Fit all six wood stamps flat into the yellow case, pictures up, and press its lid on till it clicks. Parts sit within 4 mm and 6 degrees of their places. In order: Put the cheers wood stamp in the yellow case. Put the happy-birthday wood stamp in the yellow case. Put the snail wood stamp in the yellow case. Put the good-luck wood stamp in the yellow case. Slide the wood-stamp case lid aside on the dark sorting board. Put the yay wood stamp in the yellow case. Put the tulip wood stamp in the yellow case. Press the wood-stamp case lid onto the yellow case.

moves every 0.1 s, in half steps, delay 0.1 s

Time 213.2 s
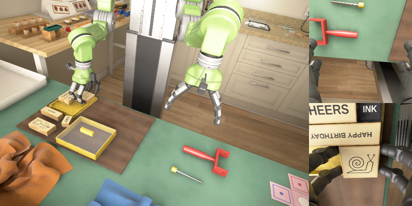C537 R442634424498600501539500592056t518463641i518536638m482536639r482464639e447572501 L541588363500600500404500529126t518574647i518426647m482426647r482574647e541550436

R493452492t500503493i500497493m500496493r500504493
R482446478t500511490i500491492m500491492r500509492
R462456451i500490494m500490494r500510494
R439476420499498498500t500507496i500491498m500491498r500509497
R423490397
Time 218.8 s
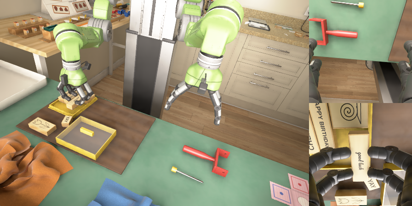C537 R439626406500600500592500461021t518480630i518518630m482518631r482481631e446577482 L541588363500600500404500529126t518574647i518426647m482426647r482574647e541550436

R499518503
R498522501498500501500
R498520501
R499518503r500510495
R501512502
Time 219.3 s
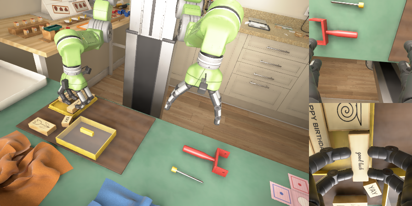C537 R439632406500600499592500461021t518480630i518518630m482518631r482481631e446579483 L541588363500600500404500529126t518574647i518426647m482426647r482574647e541550436

R503506501
R504502500
hold
R501500502
hold
hold
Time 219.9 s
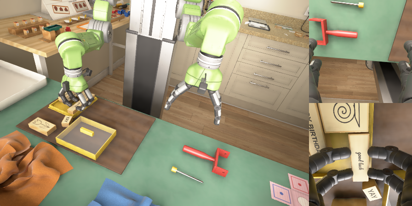C537 R439633406500600499592500461021t518480630i518518631m482518631r482481630e446579483 L541588363500600500404500529126t518574647i518426647m482426647r482574647e541550436

hold
Rt500502499i500496498m500496498r500505497
Rt500500501i500499500m500499500r500501500
Rt500499500i500501500m500501500r500499500
Rt500498500i500502500m500502500r500498500
Rt500497500i500503500m500503500r500497500
Rt500498500i500504500m500504500
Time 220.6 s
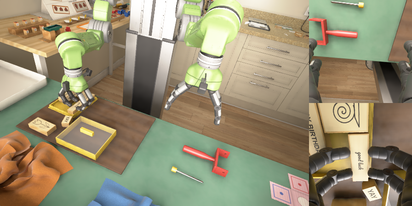C537 R439633406500600499592500461025t518478630i518519631m482519631r482479631e446579483 L541588363500600500404500529126t518574647i518426647m482426647r482574647e541550436

hold
hold
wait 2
R501492502
R501478502
R502462496500494500500t500505500i500495500m500495500r500505500
